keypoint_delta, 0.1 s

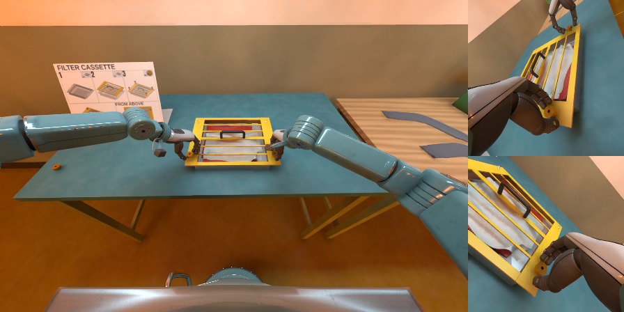R 164 461 404, 0 100 0, -2 0 100, 35, tips 14 21 124, 24 70 125, 6 70 125. L -174 463 400, -1 100 0, -71 -1 -70, 33, tips 16 -23 124, 24 -72 125, 6 -70 125. Base. Head 0 50. Camera 522, 0 77 64, 100 0 0

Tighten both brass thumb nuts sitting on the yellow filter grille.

R500500500512500507487500494t500501501i500500500m500500501 L501500500509500488491500513t500500500i500500500m500500500 B500500500 E499500
